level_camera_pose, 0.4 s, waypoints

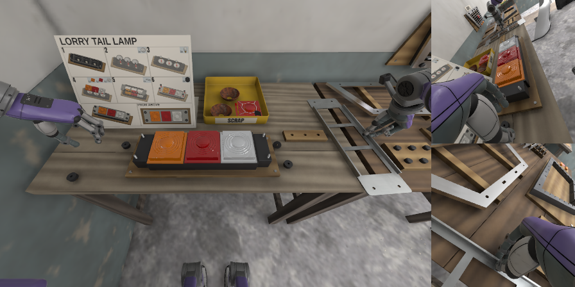R 566 439 364, -26 97 -2, 96 26 8, 0, tips 15 39 124, 23 52 124, 6 53 124, -10 41 58. L -340 322 242, 0 100 0, -93 0 -37, 38, tips 15 -20 125, 24 -73 125, 6 -73 125, -10 -40 66. Base. Head 0 54. Camera 435, 0 81 58, 100 0 0
R642610341474597498596526508000t500500500i500500500m500500500r500500500 L415580311500600500407500463038t500500500i500500500m500500500r500500500 B500500500 E500500

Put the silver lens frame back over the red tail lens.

R642608341474596498596527508000t508545470i495478488m498479486r500501498 E500499
